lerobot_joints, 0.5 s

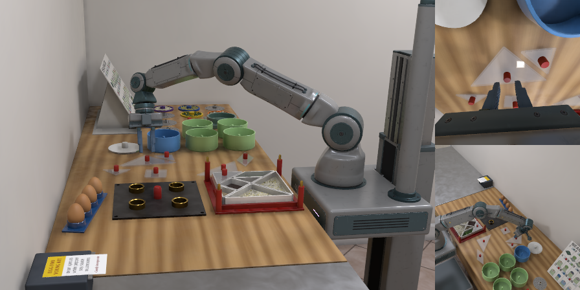R joints 25 60 -17 53 32 85 42, 627 -288 49, -3 37 -93, -100 -7 0, 28. Torso joints 457. Base. Camera 672 1470 609, -15 -94 -30, -99 15 2
{"j1.pos": 25.5, "j2.pos": 59.7, "j3.pos": -17.4, "j4.pos": 53.4, "j5.pos": 31.5, "j6.pos": 84.7, "j7.pos": 41.8, "grip.pos": 26, "t1.pos": 457.4, "forward.pos": 0.0, "left.pos": 0.0, "turn_left.pos": 0.0}

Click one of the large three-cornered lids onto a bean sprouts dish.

{"j1.pos": 25.6, "j2.pos": 61.0, "j3.pos": -17.0, "j4.pos": 54.4, "j5.pos": 31.9, "j6.pos": 82.4, "j7.pos": 41.1, "grip.pos": 26, "t1.pos": 457.4, "forward.pos": 0.0, "left.pos": 0.0, "turn_left.pos": 0.0}
